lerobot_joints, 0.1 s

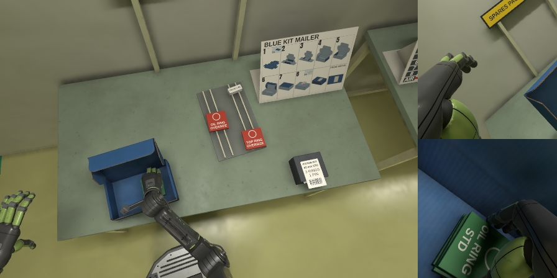R joints 21 -1 -28 93 -9 -78 28, 522 -49 839, 1 0 -100, 100 1 1, 96, tips 15 -12 123, 21 99 126, 4 101 126, -13 100 122, -28 99 105. L joints 17 61 5 131 68 -53 12, 462 240 1167, 51 -31 -80, -70 40 -59, 96, tips 15 36 106, 21 -130 107, 4 -131 108, -12 -131 104, -30 -124 84. Torso joints 476. Base. Camera 272 -219 1945, 32 -10 -94, -31 -95 0
{"right_j1.pos": 21.0, "right_j2.pos": -1.4, "right_j3.pos": -27.6, "right_j4.pos": 92.5, "right_j5.pos": -8.8, "right_j6.pos": -78.4, "right_j7.pos": 27.7, "right_grip.pos": 100, "right_thumb_x.pos": 15.3, "right_thumb_y.pos": -11.9, "right_thumb_z.pos": 123.0, "right_index_x.pos": 20.9, "right_index_y.pos": 99.5, "right_index_z.pos": 126.1, "right_middle_x.pos": 3.6, "right_middle_y.pos": 101.2, "right_middle_z.pos": 125.7, "right_ring_x.pos": -12.5, "right_ring_y.pos": 100.0, "right_ring_z.pos": 121.8, "right_little_x.pos": -28.1, "right_little_y.pos": 99.4, "right_little_z.pos": 105.0, "left_j1.pos": 17.1, "left_j2.pos": 60.9, "left_j3.pos": 5.1, "left_j4.pos": 131.2, "left_j5.pos": 68.4, "left_j6.pos": -53.3, "left_j7.pos": 12.5, "left_grip.pos": 100, "left_thumb_x.pos": 15.1, "left_thumb_y.pos": 36.5, "left_thumb_z.pos": 106.4, "left_index_x.pos": 21.0, "left_index_y.pos": -130.1, "left_index_z.pos": 106.7, "left_middle_x.pos": 4.3, "left_middle_y.pos": -130.7, "left_middle_z.pos": 108.0, "left_ring_x.pos": -12.4, "left_ring_y.pos": -131.3, "left_ring_z.pos": 104.4, "left_little_x.pos": -30.4, "left_little_y.pos": -124.3, "left_little_z.pos": 84.3, "t1.pos": 476.3, "forward.pos": 0.0, "left.pos": 0.0, "turn_left.pos": 0.0}

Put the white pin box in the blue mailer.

{"right_j1.pos": 21.0, "right_j2.pos": -1.4, "right_j3.pos": -27.6, "right_j4.pos": 92.5, "right_j5.pos": -8.8, "right_j6.pos": -78.4, "right_j7.pos": 27.7, "right_grip.pos": 100, "right_thumb_x.pos": 15.3, "right_thumb_y.pos": -13.9, "right_thumb_z.pos": 122.0, "right_index_x.pos": 21.0, "right_index_y.pos": 109.0, "right_index_z.pos": 121.6, "right_middle_x.pos": 3.6, "right_middle_y.pos": 108.7, "right_middle_z.pos": 124.0, "right_ring_x.pos": -12.5, "right_ring_y.pos": 108.0, "right_ring_z.pos": 120.8, "right_little_x.pos": -28.2, "right_little_y.pos": 105.8, "right_little_z.pos": 101.2, "left_j1.pos": 17.1, "left_j2.pos": 61.0, "left_j3.pos": 5.2, "left_j4.pos": 131.2, "left_j5.pos": 68.4, "left_j6.pos": -53.3, "left_j7.pos": 12.5, "left_grip.pos": 100, "left_thumb_x.pos": 14.6, "left_thumb_y.pos": 36.6, "left_thumb_z.pos": 105.4, "left_index_x.pos": 20.9, "left_index_y.pos": -130.1, "left_index_z.pos": 106.6, "left_middle_x.pos": 4.3, "left_middle_y.pos": -130.5, "left_middle_z.pos": 107.6, "left_ring_x.pos": -12.3, "left_ring_y.pos": -131.2, "left_ring_z.pos": 104.4, "left_little_x.pos": -30.7, "left_little_y.pos": -125.9, "left_little_z.pos": 83.3, "t1.pos": 476.3, "forward.pos": -0.1, "left.pos": 0.0, "turn_left.pos": 0.0}
